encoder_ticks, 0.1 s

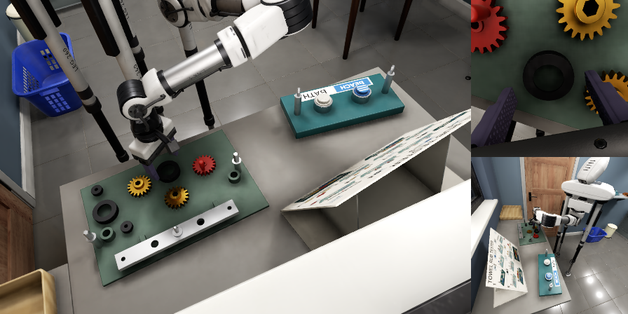R joints 13 106 96 126 81 76 -132, 337 -375 877, 0 0 -100, -10 -100 0, 74. Torso joints 609. Camera 770 -746 1580, -31 51 -80, 91 39 -10
2197,3255,3144,3487,2965,2910,548,74,609

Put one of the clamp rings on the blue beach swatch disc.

2204,3237,3181,3489,3002,2890,540,74,609
